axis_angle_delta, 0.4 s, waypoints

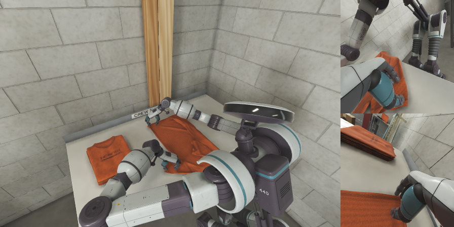R 894 103 45, 3 4 -100, 41 91 5, 40, tips 21 28 153, 30 88 155, 6 88 154. L 430 207 35, -2 -4 -100, 43 90 -4, 42, tips 21 -27 153, 30 -89 155, 6 -89 154. Base. Camera -85 572 1004, 66 -44 -61, -54 -84 2

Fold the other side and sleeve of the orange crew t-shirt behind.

right position: 0.0 0.0 -0.4; rotation: 0.72 -0.64 0.26 0.1; gripper: 4.0; thumb: 0.0 0.0 0.0; index: 0.0 0.0 0.0; middle: 0.0 0.0 0.0
left position: 0.0 0.0 -0.3; rotation: 0.02 -0.92 -0.38 0.1; gripper: 4.2; thumb: 0.0 0.0 0.0; index: 0.0 0.0 0.0; middle: 0.0 0.0 0.0
base: 0.0 0.0 0.0
